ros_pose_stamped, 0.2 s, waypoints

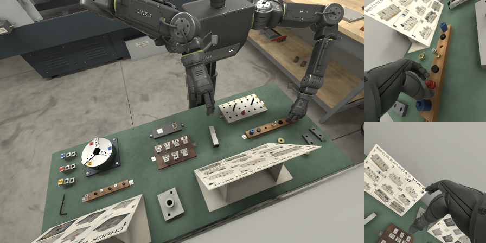R 448 -226 427, 0 0 -100, 100 0 0, 81, tips 13 -11 103, 20 89 104, 5 90 105, -8 33 56, -18 32 51. L 439 291 46, 0 -1 -100, -71 71 0, 31, tips 13 -17 105, 20 -61 106, 6 -61 105, -8 -34 55, -18 -32 50. Base. Camera 758 -368 815, -55 11 -83, 32 94 -8
right_pose: {position: {x: 0.4478, y: -0.2259, z: 0.4267}, orientation: {x: -0.707, y: -0.707, z: 0.001, w: 0.001}}
right_gripper: {position: 0.0806}
right_thumb: {thumb_x: 0.0127, thumb_y: -0.0106, thumb_z: 0.1032}
right_index: {index_x: 0.0199, index_y: 0.0889, index_z: 0.1043}
right_middle: {middle_x: 0.0053, middle_y: 0.0896, middle_z: 0.1053}
right_ring: {ring_x: -0.0085, ring_y: 0.0335, ring_z: 0.0557}
right_little: {little_x: -0.0182, little_y: 0.0323, little_z: 0.0506}
left_pose: {position: {x: 0.4392, y: 0.2908, z: 0.0456}, orientation: {x: 0.383, y: -0.924, z: 0.004, w: 0.004}}
left_gripper: {position: 0.0311}
left_thumb: {thumb_x: 0.0127, thumb_y: -0.0173, thumb_z: 0.1047}
left_index: {index_x: 0.0199, index_y: -0.0611, index_z: 0.1058}
left_middle: {middle_x: 0.0058, middle_y: -0.0608, middle_z: 0.1054}
left_ring: {ring_x: -0.0079, ring_y: -0.0337, ring_z: 0.0549}
left_little: {little_x: -0.0177, little_y: -0.0325, little_z: 0.0499}
base: {forward: 0.0000, left: 0.0000, turn_left: 0.000}

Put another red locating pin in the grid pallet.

right_pose: {position: {x: 0.4474, y: -0.2261, z: 0.4268}, orientation: {x: -0.707, y: -0.707, z: 0.000, w: 0.001}}
right_thumb: {thumb_x: 0.0125, thumb_y: -0.0103, thumb_z: 0.1033}
right_index: {index_x: 0.0200, index_y: 0.0889, index_z: 0.1043}
right_middle: {middle_x: 0.0048, middle_y: 0.0896, middle_z: 0.1053}
right_ring: {ring_x: -0.0085, ring_y: 0.0334, ring_z: 0.0556}
right_little: {little_x: -0.0180, little_y: 0.0323, little_z: 0.0506}
left_pose: {position: {x: 0.4389, y: 0.2908, z: 0.0329}, orientation: {x: 0.384, y: -0.923, z: 0.001, w: 0.000}}
left_gripper: {position: 0.0312}
left_thumb: {thumb_x: 0.0128, thumb_y: -0.0166, thumb_z: 0.1047}
left_middle: {middle_x: 0.0057, middle_y: -0.0609, middle_z: 0.1054}
left_little: {little_x: -0.0172, little_y: -0.0326, little_z: 0.0494}
